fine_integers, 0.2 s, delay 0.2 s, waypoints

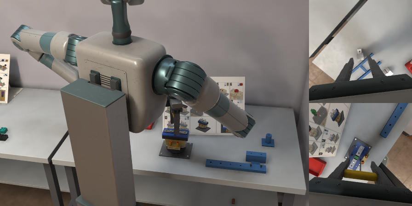R 362 5 1008, 0 1 -100, -72 -70 -1, 79. L 230 437 913, 0 0 -100, 98 -21 0, 52. Base. Camera -837 -801 2019, 68 52 -52, 59 -81 -4
36232,459,100755,-28879,12190,21,7901,22955,43676,91346,24389,19750,-54,5195,0,0,0

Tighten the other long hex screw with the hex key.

36194,340,101405,-31341,2253,38,6904,22955,43637,91412,24384,19748,-58,5195,-29,-5,-6
